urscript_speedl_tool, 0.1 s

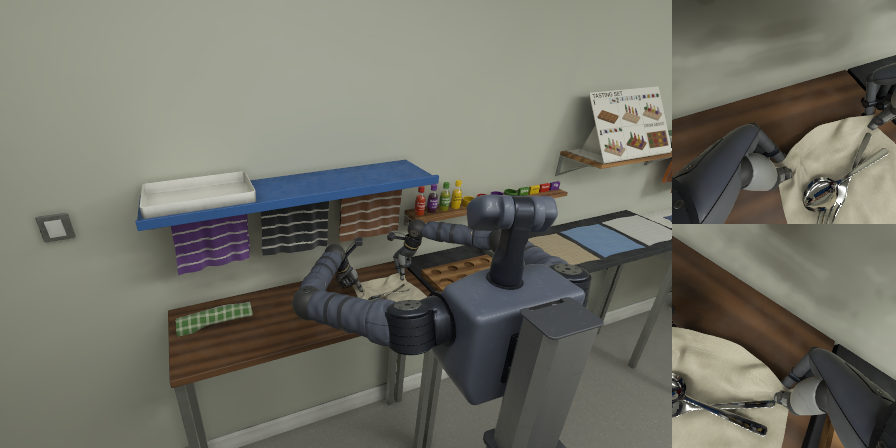R 253 937 1378, 1 91 -42, -33 40 86, 0, tips 14 41 125, 17 51 125, 7 44 68, -10 40 61, -21 40 55. L 86 935 1299, 58 79 -18, 27 -40 -88, 0, tips 12 -42 125, 17 -52 126, 6 -45 63, -10 -43 56, -22 -42 51. Base. Camera 1816, 0 45 89, 100 1 0

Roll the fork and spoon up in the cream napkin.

speedl(in_tool([-0.010, -0.023, -0.010, -0.28, -0.01, -0.12]), a=5) # right
rq_move(255) # right
set_thumb([0.000, 0.000, 0.000]) # right
set_index([0.000, 0.000, 0.000]) # right
set_middle([0.000, 0.000, 0.000]) # right
set_ring([0.001, 0.009, -0.014]) # right
set_little([0.001, 0.000, -0.012]) # right
speedl(in_tool([0.003, 0.021, -0.018, 0.25, -0.26, 0.09]), a=5) # left
rq_move(255) # left
set_thumb([0.000, 0.000, 0.000]) # left
set_index([0.000, 0.000, 0.000]) # left
set_middle([0.000, 0.000, 0.000]) # left
set_ring([0.000, 0.000, 0.000]) # left
set_little([0.000, 0.000, 0.000]) # left
set_base([0.000, 0.000, 0.00])
